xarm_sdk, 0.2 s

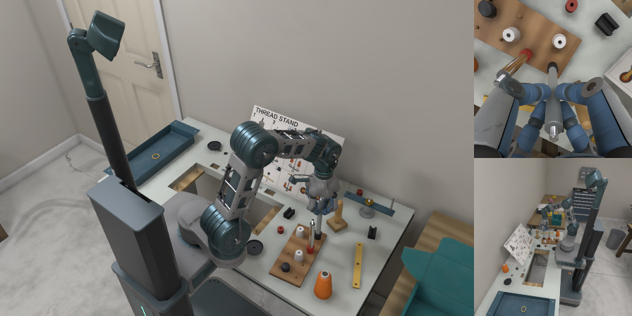R 371 -268 172, 1 0 -100, 99 -12 1, 15, tips 0 -17 158, 18 0 158, 0 18 158, -17 0 158. Base. Camera -483 -707 1206, 56 52 -65, 64 -76 -7
arm.set_servo_cartesian([371.4, -268.3, 171.9, 179.4, -0.1, 83.2])
arm.set_gripper_position(82)
arm.move_thumb(0.0, -16.8, 157.7)
arm.move_index(17.5, 0.0, 157.6)
arm.move_middle(0.0, 17.5, 157.9)
arm.move_ring(-17.4, 0.0, 157.8)
base.move(0.0, 0.0, 0.0)

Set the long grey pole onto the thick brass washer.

arm.set_servo_cartesian([371.3, -268.3, 171.8, 179.4, -0.2, 83.2])
arm.set_gripper_position(0)
arm.move_thumb(0.0, 3.2, 144.6)
arm.move_index(-12.6, 0.0, 136.5)
arm.move_middle(0.0, -13.1, 136.3)
arm.move_ring(13.3, 0.0, 136.2)
base.move(0.1, 0.0, 0.0)
